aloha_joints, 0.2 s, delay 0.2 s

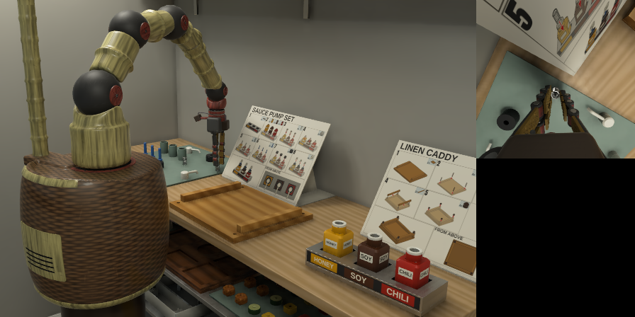R joints -11 45 31 60 0 45 84, 729 136 52, 0 0 -100, -95 -30 1, 18. Torso joints 342. Base. Camera -937 -1148 664, 78 56 -28, 58 -82 0
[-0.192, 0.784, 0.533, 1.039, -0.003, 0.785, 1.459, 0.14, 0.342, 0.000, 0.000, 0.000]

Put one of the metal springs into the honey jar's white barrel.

[-0.194, 0.779, 0.532, 1.042, -0.004, 0.790, 1.461, 0.09, 0.342, 0.000, 0.000, 0.000]
